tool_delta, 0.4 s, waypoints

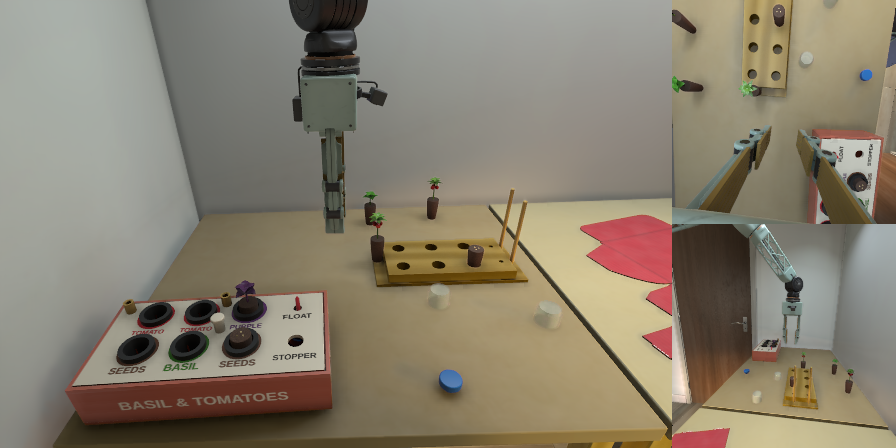R -12 311 608, 0 100 -1, -6 -1 -100, 51. Base. Camera 487, -2 48 88, 100 4 0

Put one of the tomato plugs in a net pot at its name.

R581408509502500502500
